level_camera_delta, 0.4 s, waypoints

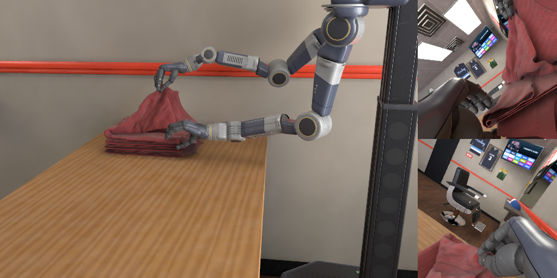R -197 271 1677, -46 87 -18, -88 -47 -2, 0, tips 15 41 125, 23 51 126, 2 49 125, -12 47 122, -27 48 109. L -131 440 1499, -76 64 10, 64 77 -8, 39, tips 15 -19 124, 21 -74 125, 4 -74 125, -12 -75 122, -27 -76 109. Base. Camera 1309, 0 28 96, 100 0 0

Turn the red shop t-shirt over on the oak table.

R500500500t505537480i495477488m503489494r500500500l500500500 L497500501500500500495t501495500i500504500m500504500r500505500l500503500 B500500500
